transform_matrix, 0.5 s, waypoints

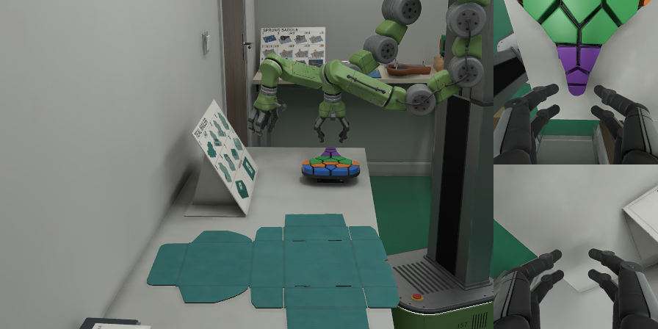R 647 -211 116, 13 -19 -97, 84 55 0, 40, tips 18 -28 146, 18 28 146, -18 27 146, -18 -28 146. L 434 -45 109, -9 -21 -97, 91 -41 0, 53, tips 18 35 147, 18 -34 147, -18 -33 147, -18 33 147. Base. Camera 1329 1908 769, -26 -90 -34, -96 29 -3
right matrix: -0.532 0.837 0.127 0.647 0.815 0.547 -0.191 -0.211 -0.230 0.002 -0.973 0.116; gripper: 0.040; thumb: 0.018 -0.028 0.146; index: 0.018 0.028 0.146; middle: -0.018 0.027 0.146; ring: -0.018 -0.028 0.146
left matrix: 0.399 0.913 -0.088 0.434 0.889 -0.408 -0.206 -0.045 -0.224 0.004 -0.975 0.109; gripper: 0.053; thumb: 0.018 0.035 0.147; index: 0.018 -0.034 0.147; middle: -0.018 -0.033 0.147; ring: -0.018 0.033 0.147
base: 0.000 0.000 0.000

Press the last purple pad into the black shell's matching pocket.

right matrix: -0.532 0.837 0.126 0.648 0.815 0.546 -0.191 -0.211 -0.229 0.001 -0.973 0.115; middle: -0.018 0.028 0.146
left matrix: 0.399 0.912 -0.091 0.434 0.889 -0.409 -0.205 -0.046 -0.224 0.001 -0.974 0.149; gripper: 0.055; thumb: 0.019 0.035 0.147; index: 0.018 -0.036 0.147; middle: -0.018 -0.036 0.146; ring: -0.018 0.035 0.147
